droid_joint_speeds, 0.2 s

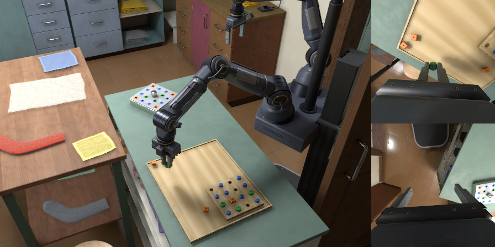R joints -33 32 5 75 -19 86 41, 446 -1 309, 0 0 -100, 0 100 0, 110. L joints 48 45 -57 56 38 75 4, 211 753 108, 0 0 -100, -99 -10 0, 20. Torso joints 562. Base. Camera -536 1451 1157, 52 -57 -64, -74 -67 -1

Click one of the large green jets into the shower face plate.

[0.00, 0.00, 0.00, 0.00, 0.00, 0.00, 0.00, 0.00, -0.70, -0.14, -0.10, 0.51, -0.19, -0.27, 0.35, 1.00, 0.000, 0.000, 0.000, 0.00]
